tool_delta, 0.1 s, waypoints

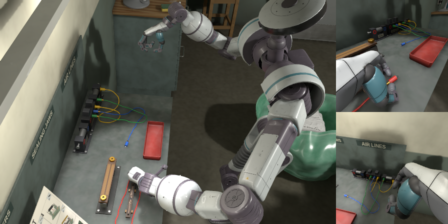R -31 1133 1669, -7 90 -43, -99 0 15, 11, tips 24 36 133, 26 81 135, 9 54 93. L -35 1465 1081, 24 90 36, 84 0 -55, 12, tips 24 -35 132, 26 -81 135, 9 -55 92. Base. Camera 1464, 4 68 73, 100 -5 0

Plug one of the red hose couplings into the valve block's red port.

R500501500499500501501t500500500i500500500m500500500 L499500503500500500497t500498501i500503500m500500500 B500500500
